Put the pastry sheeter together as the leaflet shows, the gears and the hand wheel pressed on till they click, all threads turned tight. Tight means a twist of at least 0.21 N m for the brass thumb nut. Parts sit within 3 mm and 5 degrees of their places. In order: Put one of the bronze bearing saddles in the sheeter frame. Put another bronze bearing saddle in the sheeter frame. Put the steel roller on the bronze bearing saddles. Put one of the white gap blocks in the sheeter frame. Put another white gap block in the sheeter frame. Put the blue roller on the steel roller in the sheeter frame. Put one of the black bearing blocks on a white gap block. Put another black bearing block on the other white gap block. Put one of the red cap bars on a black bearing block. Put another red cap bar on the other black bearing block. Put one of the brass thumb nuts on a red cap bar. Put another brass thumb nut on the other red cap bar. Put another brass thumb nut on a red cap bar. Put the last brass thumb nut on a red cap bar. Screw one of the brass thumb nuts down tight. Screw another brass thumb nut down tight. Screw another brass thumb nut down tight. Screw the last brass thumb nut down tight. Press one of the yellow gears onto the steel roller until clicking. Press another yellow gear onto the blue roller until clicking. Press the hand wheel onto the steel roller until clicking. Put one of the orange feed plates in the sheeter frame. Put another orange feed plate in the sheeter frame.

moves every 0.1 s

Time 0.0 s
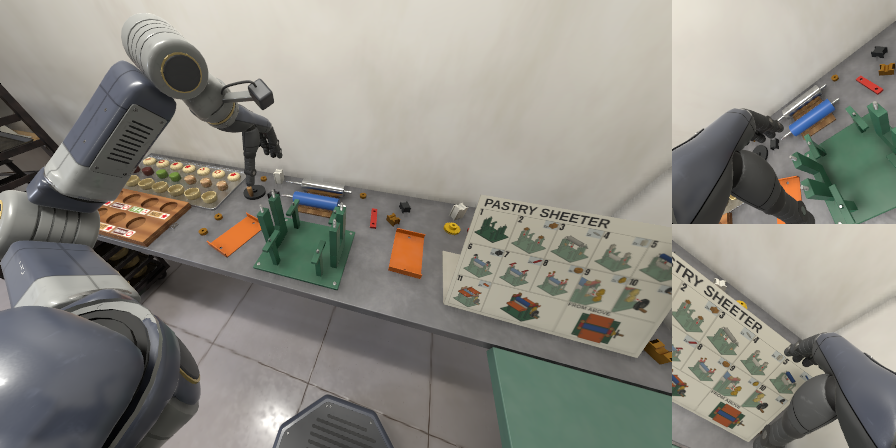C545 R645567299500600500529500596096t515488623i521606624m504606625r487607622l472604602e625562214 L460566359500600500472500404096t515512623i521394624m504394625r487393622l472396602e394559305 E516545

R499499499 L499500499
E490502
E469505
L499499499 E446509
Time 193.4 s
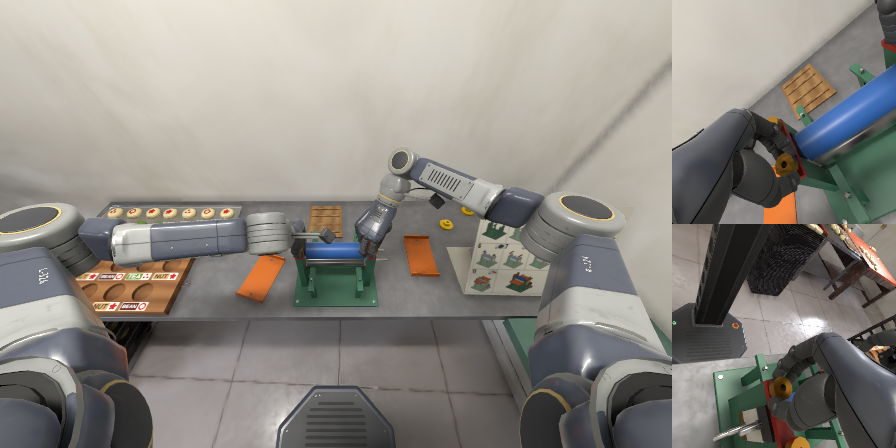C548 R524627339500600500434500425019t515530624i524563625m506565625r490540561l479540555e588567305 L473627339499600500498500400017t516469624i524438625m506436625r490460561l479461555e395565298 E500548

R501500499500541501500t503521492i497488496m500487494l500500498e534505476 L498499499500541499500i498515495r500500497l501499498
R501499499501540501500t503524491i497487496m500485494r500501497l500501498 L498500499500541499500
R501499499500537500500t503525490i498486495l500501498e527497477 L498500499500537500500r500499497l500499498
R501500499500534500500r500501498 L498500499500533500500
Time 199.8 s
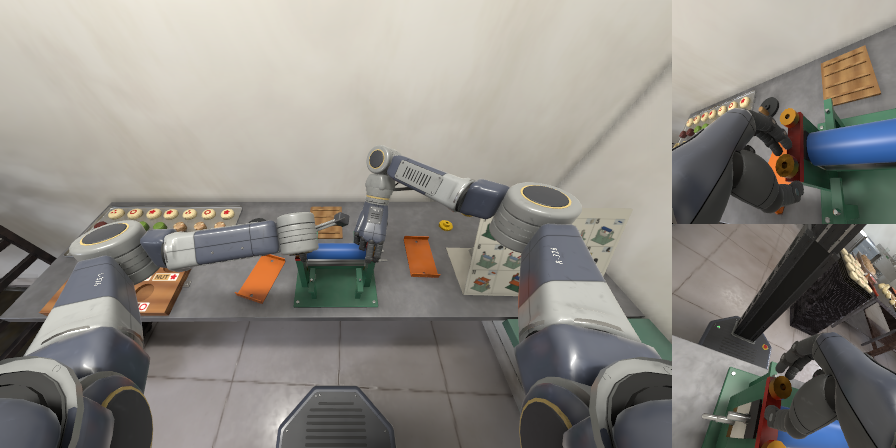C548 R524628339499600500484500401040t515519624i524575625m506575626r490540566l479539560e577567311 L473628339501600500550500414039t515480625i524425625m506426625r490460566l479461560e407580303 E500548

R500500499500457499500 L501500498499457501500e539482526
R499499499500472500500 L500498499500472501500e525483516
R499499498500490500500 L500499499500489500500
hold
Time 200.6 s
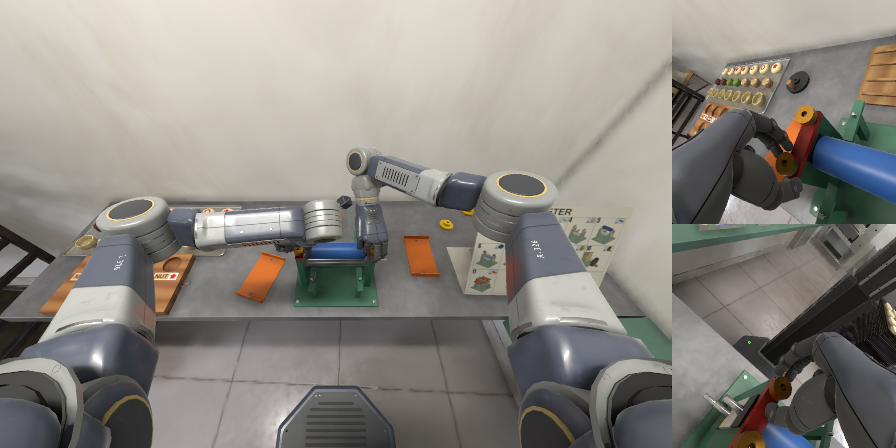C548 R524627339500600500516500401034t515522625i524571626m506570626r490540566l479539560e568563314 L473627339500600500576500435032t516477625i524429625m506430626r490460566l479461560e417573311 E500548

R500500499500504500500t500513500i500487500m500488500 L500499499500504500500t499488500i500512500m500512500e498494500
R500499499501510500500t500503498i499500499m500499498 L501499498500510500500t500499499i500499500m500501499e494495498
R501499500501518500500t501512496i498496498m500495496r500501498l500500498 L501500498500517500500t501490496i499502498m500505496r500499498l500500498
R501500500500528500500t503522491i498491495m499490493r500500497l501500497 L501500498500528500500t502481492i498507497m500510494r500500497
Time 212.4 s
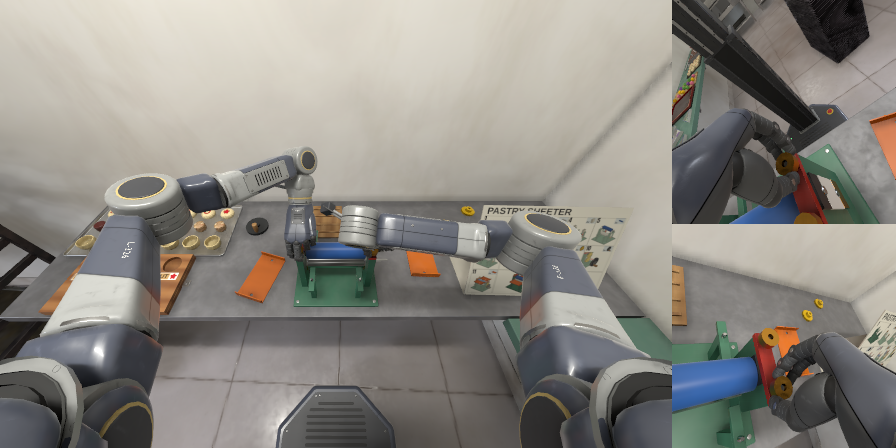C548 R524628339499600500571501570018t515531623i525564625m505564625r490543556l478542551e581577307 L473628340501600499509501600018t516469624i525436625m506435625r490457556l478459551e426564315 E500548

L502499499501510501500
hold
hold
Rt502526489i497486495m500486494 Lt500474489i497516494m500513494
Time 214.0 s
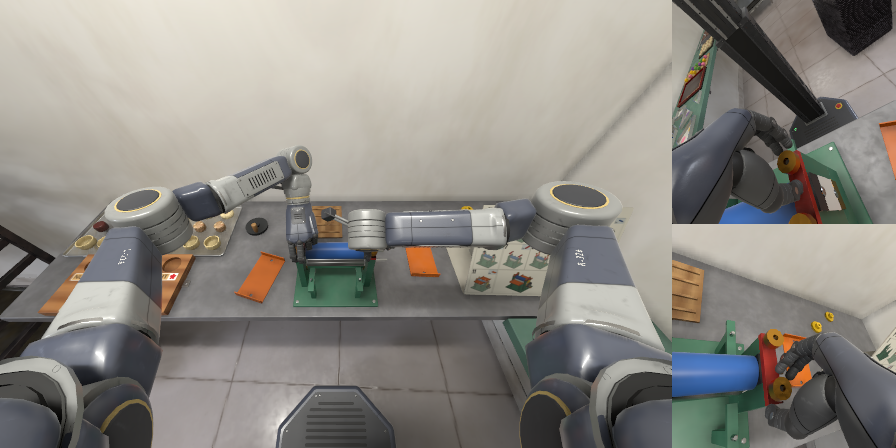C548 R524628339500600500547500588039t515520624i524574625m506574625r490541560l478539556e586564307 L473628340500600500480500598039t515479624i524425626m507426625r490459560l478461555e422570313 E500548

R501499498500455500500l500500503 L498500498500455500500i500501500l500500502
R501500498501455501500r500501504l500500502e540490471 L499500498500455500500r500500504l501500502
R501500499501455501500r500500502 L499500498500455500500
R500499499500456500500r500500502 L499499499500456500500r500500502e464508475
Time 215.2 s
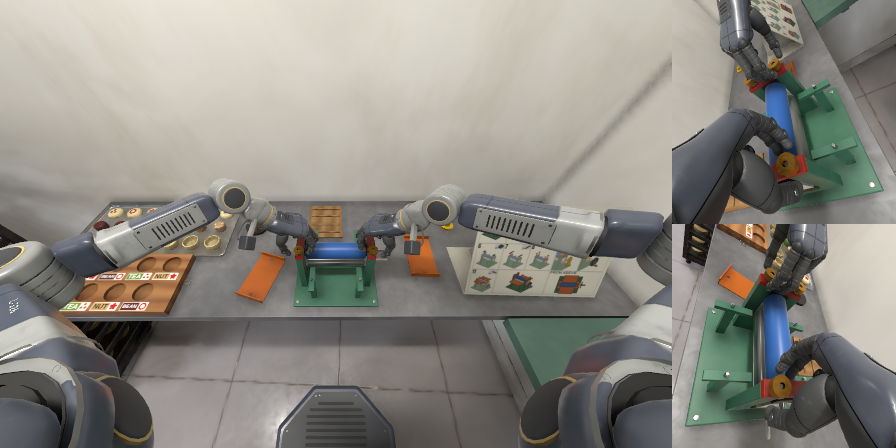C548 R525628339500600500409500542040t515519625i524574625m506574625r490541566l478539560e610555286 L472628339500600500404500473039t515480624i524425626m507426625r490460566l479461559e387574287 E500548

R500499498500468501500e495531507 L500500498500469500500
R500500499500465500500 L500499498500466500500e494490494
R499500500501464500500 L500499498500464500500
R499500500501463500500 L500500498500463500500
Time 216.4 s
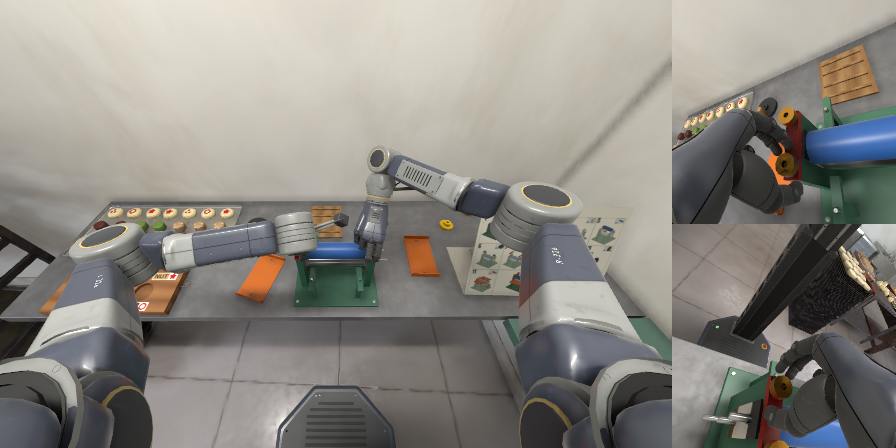C548 R524628340499600500473499404040t515519625i524574625m506574625r490541566l478539560e577567311 L473628339501600500541500409039t515480624i524425626m506426625r490460566l479461559e406581303 E500548

R500500499501456500500 L501500498499456501500e541481527
R499500499501470500500 L501499499500470501500e527484517
R499499499500488499500 L501499499500488500500i499500500
L500500499500497500500
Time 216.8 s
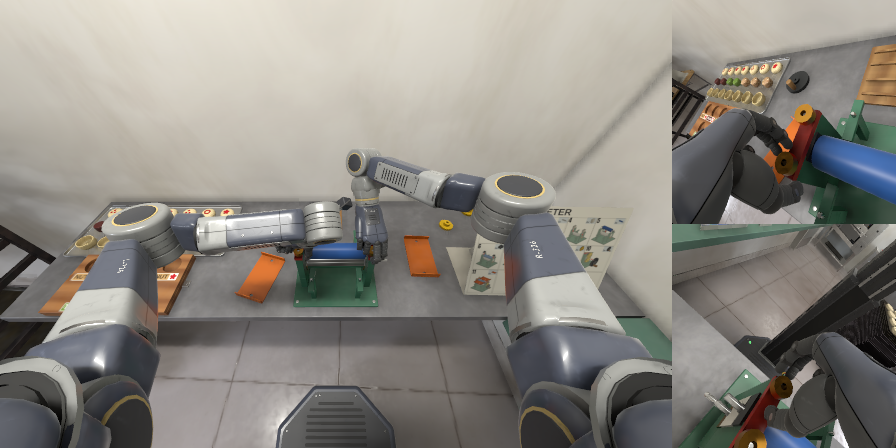C548 R524628340500600500517500402040t515519625i524574625m506574625r490541566l478539560e568564314 L473628339500600500576500435039t515480624i524426626m506426625r490460566l479461559e417576310 E500548

R500500498
hold
Re499506500
Re500510499
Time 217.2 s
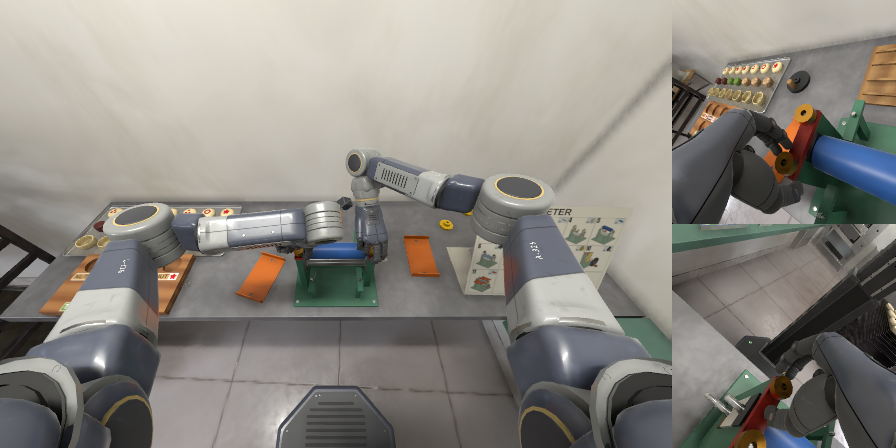C548 R524628340500600500517500401040t515519625i524574625m506574625r490541566l478539560e568565314 L473628339500600500576500436039t515480624i523426626m506426625r490460566l479461559e418576310 E500548

Re500511499
Rt500509500i500492500m500492500 Lt500492500i500509500m500508500e499495501
R500499499500501500500t500513500i500488500m500488500 L500499499500501500500t500488500i500513500m500512500
R500500499500502500500t500512500i500488500m500488500 L500499499500502500500i500513500m501512500e498490501
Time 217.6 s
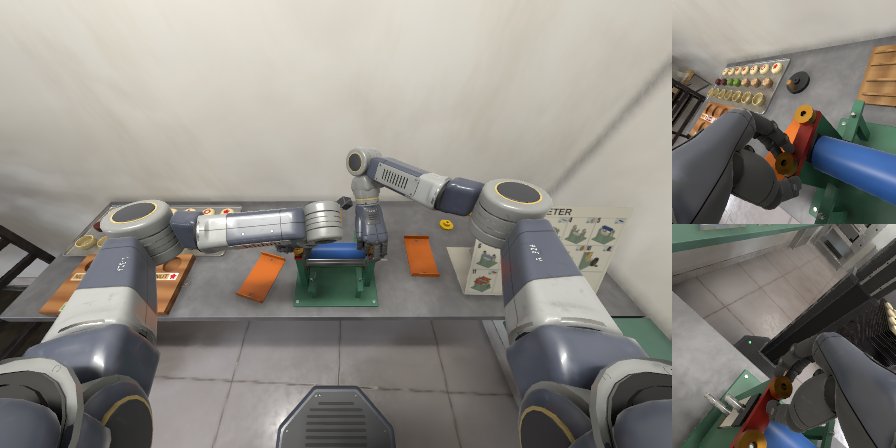C548 R524628340500600500516500401024t515528625i524566625m506567626r490541566l478539560e569567313 L473628339500600500576500435023t515472624i524434626m506433626r490460566l479461559e418575310 E500548

R500500498500503500500t500503500i499497500m500498500e500497500 L500500498500503500500t500490500i500507500e498490501
R501500499500507500500t500505498i499499499m500498498r500500499l501501499e502493500 L501500498500507500500t500496498i500504498m500502498r500500499e494487500
R501500500500513501500t502516494i498495497m500493496r500500497l501500497 L501500498500513500500t501485495i499509496m499507496r500500497l500499498e491481499
R501500500500522500500t503525490i498489496m499488495e512501497 L500500498499522500500t502476490i498514494m499512494l501500497e482477494
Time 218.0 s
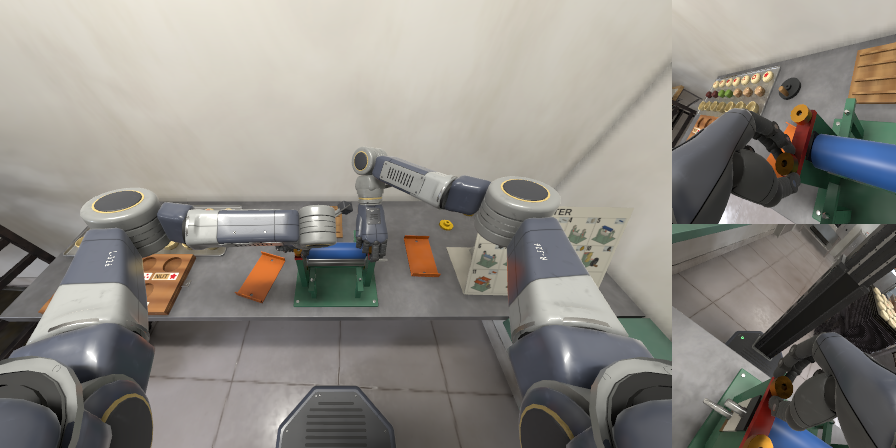C548 R524628340500600500505500400020t515531624i524565625m506567625r490541565l479539559e571566313 L473628339500600500568500427020t516471624i524435626m506434625r490460565l479461559e415568311 E500548

R500499499500532500500t503522491m499487495r500500497l501500497 L500500498499532500500t502476490r500500497l501499497
R500499498501539500500t503523491i498486496m499485494r500500497l501500497e529507489 L500499498500539500500t502475490i497516495m500514495r500500497l501499498
R500499498501541500500t502522492 L499499498500541499500l501500498
R501499498500541500500r500500497l500500498 L499499498500541499500r500500497l500500498
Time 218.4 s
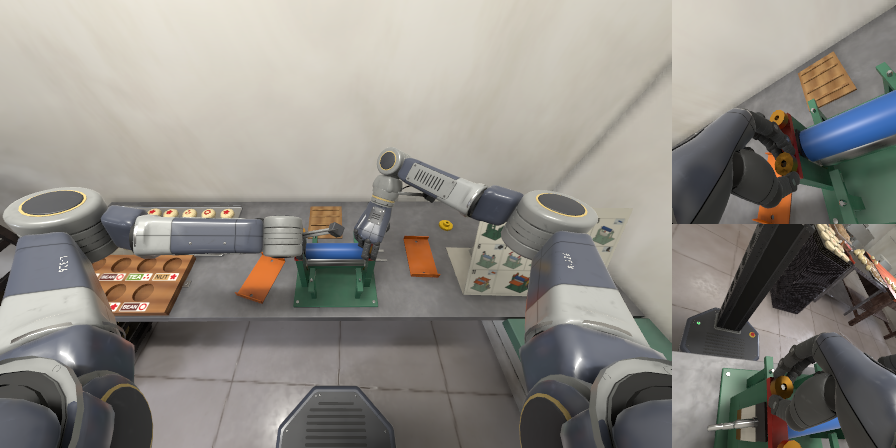C548 R524629339500600500446500416018t516532623i524564625m506566625r490540561l479539555e582569308 L473629339500600499513499401018t516469624i524436625m507435625r490460561l479460555e402562303 E500548

R501499499500540501500r500501497l500500498 L499500498500541500500r500500497l500500498
R501499499500540501500e534506478 L499500499500540500500
R501499499500541500500t502523491i498488496m500486495r500501497l500501498 L499500499500540499500r500499497l500499498e477484475
R500499499500538500500 L499500499500538499500
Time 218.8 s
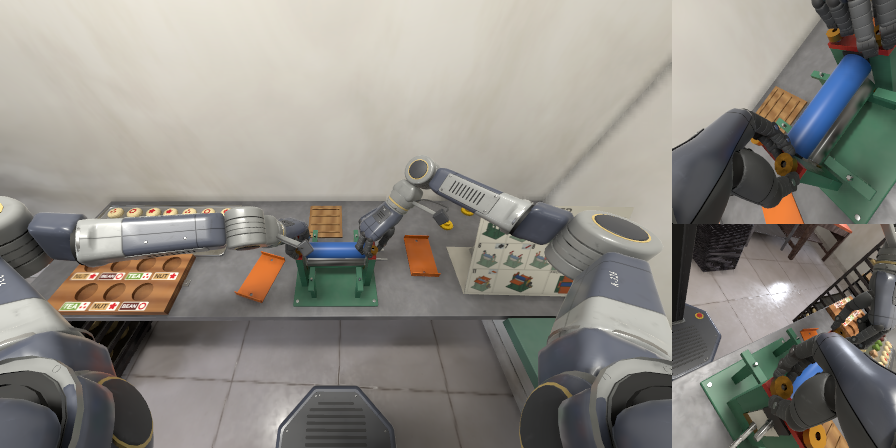C548 R525628339500600499408499462018t516532623i523564625m506566625r490541558l479540553e598571298 L473628339500600500454500411018t516469624i524437625m507435625r491459558l479459553e389556292 E500548

R500499499501533500500 L499500499500533500500
R501499499501530500500t501520493i499489497m500488496r499501499l500501499 L499500499499529500500i498514495r499499499l500499498
R501499499500528500500t500517494i499491497m500490496e516493484 L499500500499528500500e501488499
R500499499500528500500l500501499 L498500501500528500500
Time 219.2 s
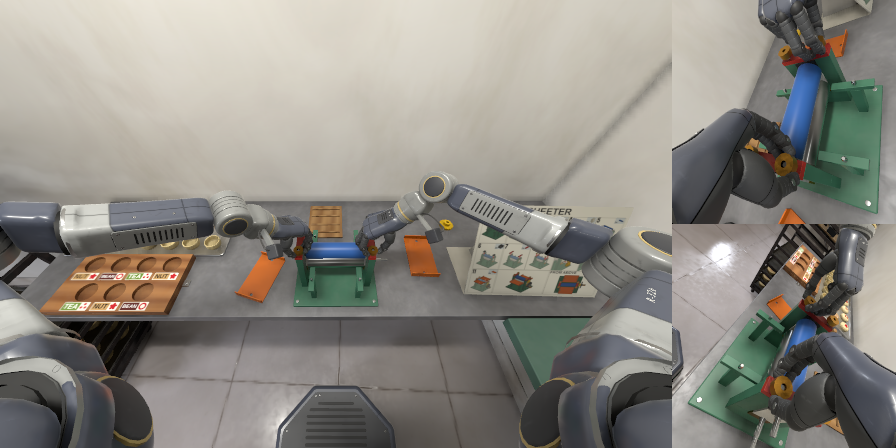C548 R525628339499600500400499505019t516532624i524564625m507566625r490542556l478541551e607570290 L472628339499600500420499440018t516469624i524437625m507435625r490458557l478458551e387549289 E500548

R500500499500528500500t500520493i498489497m499487495r500501499l500501499 L499500501500528500500r500499499
R500500499500529500500t501522492e509480491 L499499500500530499500
R501500500500531499500t501519493i498491497m499488495 L499500500500532499500
R501500500500532499500t501518494m499489495 L500500501500532500500e509526511
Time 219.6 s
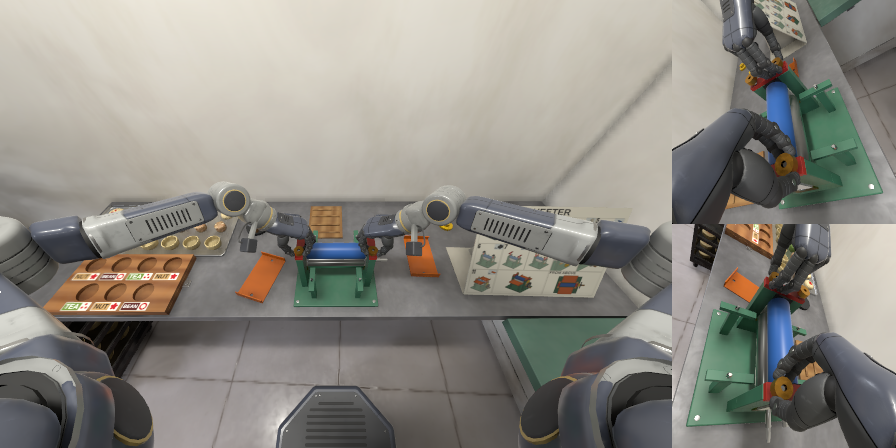C548 R524628339500600500412500548019t513531624i524563625m507567625r490543556l478542551e611562286 L473629339500600500402501481018t516470624i524437625m507436625r490458556l478458551e386562289 E500548

R502500500500531499500t502521493i498491497m499487495e495461504 L500499501500530500500
R502500501500529500500t505524491i499491497m498484494 L500499501500529500500
R502501501500529500500t506524491i499491497m498484494 L500500501500529501500
R502500500500532499500i499490497m499486494e492504510 L501500501500531501500
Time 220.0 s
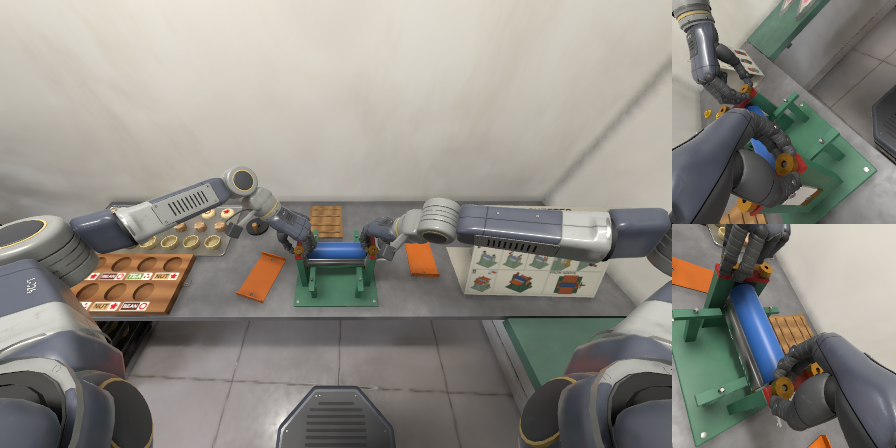C548 R524628339499600500441499581018t515532624i524563625m506566625r490543556l478542551e609551287 L472628339500600500403500525018t517470624i524437625m507436625r490458556l478458551e392568295 E500548

R502500500499535499500 L501500501500535501500
R501500500500538499500 L501500501500538501500e532501526
R501500500500541499500 L501500501500540501500
R501500500500542500500e471513527 L502500501500541501500e539497525
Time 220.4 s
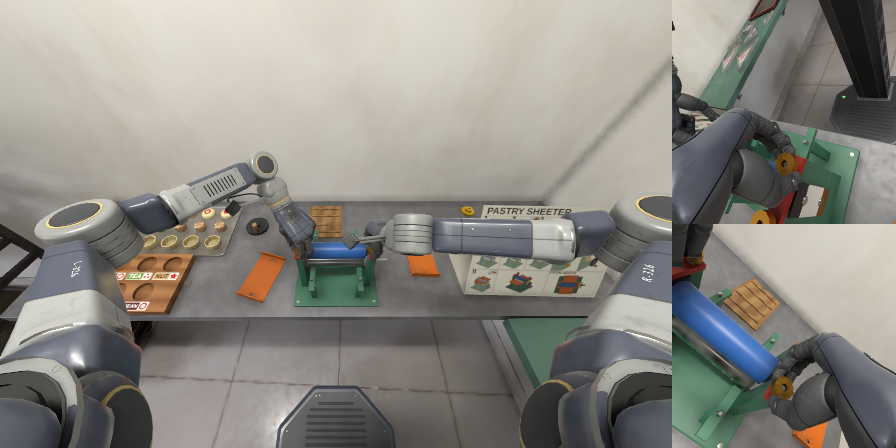C548 R524628339499600500495500600018t516532624i524563625m506566625r490543556l478542551e603559295 L472628340501600500432500573018t517470624i524437625m507436625r490458556l478458551e405569305 E500548

R502500500500542500500 L502500501500541501500
R502500500500541499500e464513526 L502500500500541501500e539492520
R502500499499541499500 L502500500500542501500
R502500499499541500500e465513519 L503500500500542501500
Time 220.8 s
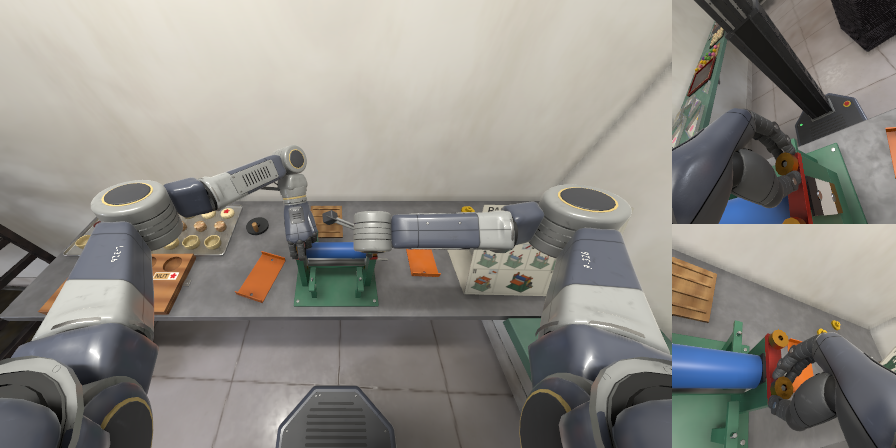C548 R524628339499600500547500588018t516531624i524563625m506566625r490543556l478542551e589564306 L473628340501600500480500598018t518469624i524437625m507436625r490458556l478458551e420566313 E500548

R502500499500539500500e464500517 L503500500500539501500t499475490m499513494
R502500498500526499500 L503500499501526501500
Re491497504
Lt498476491
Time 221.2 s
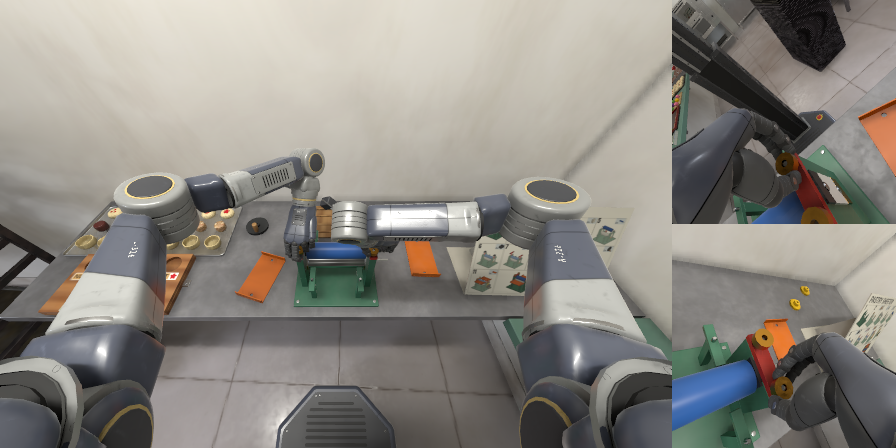C548 R524628339500600500577500564018t516531624i524563625m506566625r490543556l478542551e579564310 L473628340501600500517500598018t518469623i524436626m506436625r490458556l478458551e428564315 E500548

R502500498
Rt501519493i498492497m499489496 Lt498480493i498513496m499510496
Rt500508498i499497499m500496499e500497500 Lt499492498i499505499m500504499
Rt500499500i500501500m500501500e501493500 Lt500501500i500499500m500499500
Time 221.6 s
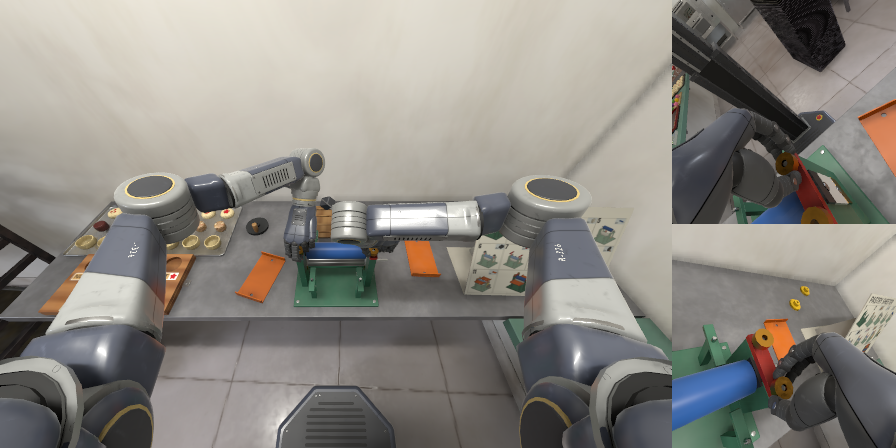C548 R524628339500600500577500564019t516531624i524564625m506566625r490543556l478542551e579563311 L473628340501600500517500598019t518470624i524435626m506435625r490458556l478458551e428564315 E500548

R502500498500498500500t500498500i500502500m500502500e499490501 L502500499500499501500t500502500i500498500m500498500
Rt500497500i500503500m500503500e501491500 L502500499500498501500t500503500i500497500m500497500
R501500499500495500500t500497500i500504500m500504500 L501500499500496501500t500504500i500496500m500496500
R501500499500490500500t499490500i500509500m500507500r500499502l500499501 L500500499500491500500t498510500i500491499m500492500r500502503l500501501
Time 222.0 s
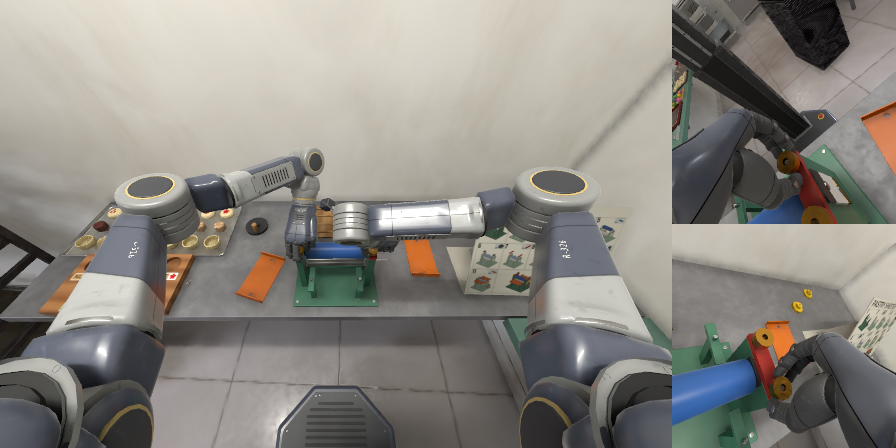C548 R524628339500600500573500568026t516527624i524567624m506570625r490543556l478542551e578560311 L473628340500600500513500599026t518473624i524431626m506431625r490458556l478458551e427565315 E500548

R501500499500476501500t499489500i500510501m500505500r500498506l501498505e519489491 L500500499500476500500t497509500i499493499m500494500r500502506l500502505e487504496
R500500499500461501500t499493500i499510501r500499505l501499504e535491483 L499500498500461500500t496509501r500502506l500502504
R500500498500453500500i499508501r500499503l501499506 L498500498500453501500t497506501i500499500r500500503l501501506e464507486
R500500498500451500500t500501500r500498504 L498500498500451501500t498504501r500500502
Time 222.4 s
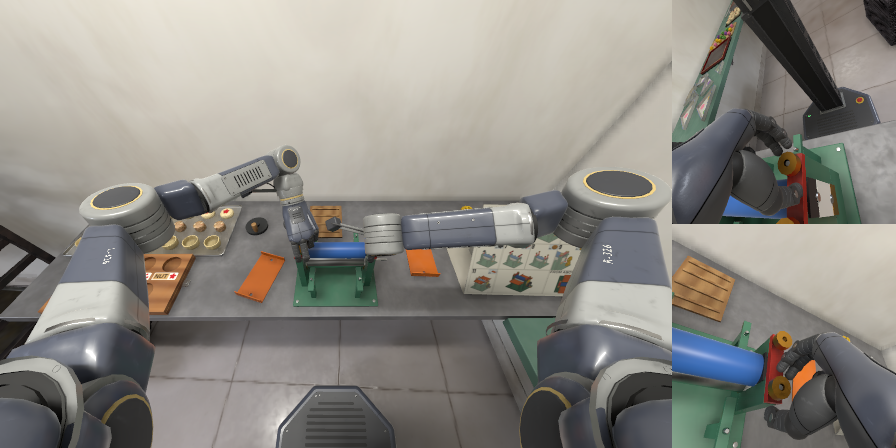C548 R524628339500600500524500597042t515518624i523578625m506574625r490541561l479540556e590556304 L473628340499600500456499590042t514483624i524425625m506426625r490460562l479461556e416567311 E500548

R500500499500451500500l500499504e540487468 L498500499500451500500t500502500r500500502l501500504e458508476
R500501499500452500500l500500502 L499500499500452499500t501499500i500501500l500500502e459505474
R499501498500458500500i501499500r500500502 L499499498500459499500t501497500r500500502
R500501498499466501500i501498500m500501500l501500501 L498499498500467499500t501497500r500500502e474499480
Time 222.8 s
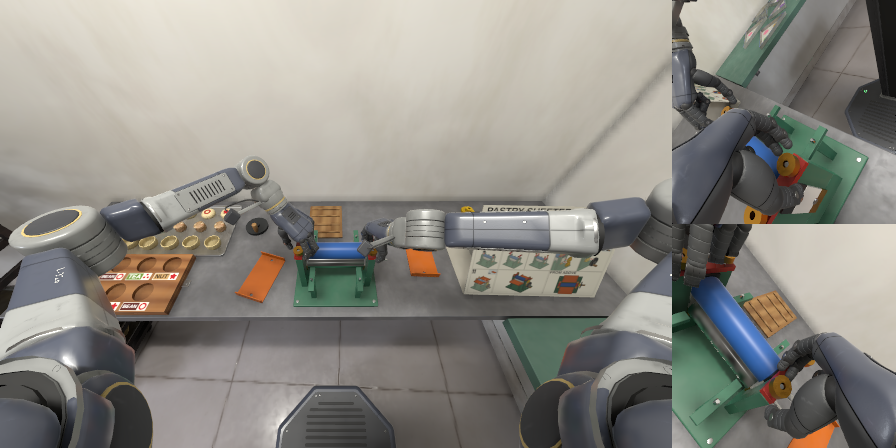C548 R524628339501600500464500593042t515519624i523579625m506574625r490539564l478539559e604549292 L472628340500600500413500549042t514483624i524425625m506426625r490460564l479461559e399569301 E500548

R500501499499470501500i501497500 L499499499500470500500r500500502
R500500500500472501500i501496500m500502501r500501501e505492492 L500500499500472500500
R501500500500474500500i500497500e505502495 L500500498500474500500
R501500500500475500500m500503501 L500500498500475500500
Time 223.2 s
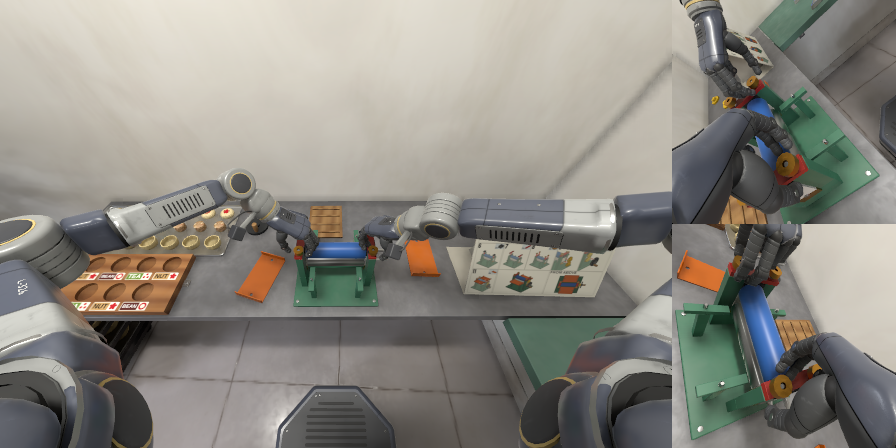C548 R525628339500600500426500567039t515519624i524575625m506573625r490540566l479539560e607544288 L472628340500600500400500503040t515481624i524426625m506426625r490460566l479461559e391567294 E500548

R500500500500475500500m500503501 L500499498500475500500
R499500500500472500500m500503501 L500499498501473500500e491483490
R500500499500468500500 L500500499501469500500e493466492
R500500499500466501500 L500500499500467500500e502454499
